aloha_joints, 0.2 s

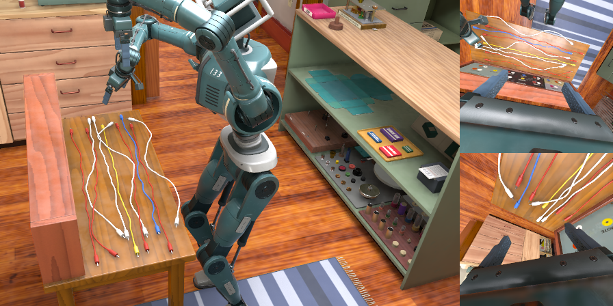R joints 88 59 -87 129 67 -109 108, 400 -291 1045, 25 -40 -88, 69 71 -13, 110. L joints 153 7 -125 67 -27 101 -134, 414 52 1361, 0 0 -100, 0 100 0, 110. Torso joints 450. Base. Camera 618 1392 1979, -32 -75 -58, -94 35 7
[2.664, 0.130, -2.179, 1.170, -0.469, 1.760, -2.347, 1.00, 1.533, 1.025, -1.518, 2.252, 1.169, -1.894, 1.891, 1.00, 0.450, 0.000, 0.000, 0.000]

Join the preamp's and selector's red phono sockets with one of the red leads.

[2.641, 0.193, -2.154, 1.261, -0.546, 1.712, -2.275, 1.00, 1.523, 1.008, -1.527, 2.225, 1.145, -1.890, 1.908, 1.00, 0.450, 0.000, 0.000, 0.000]
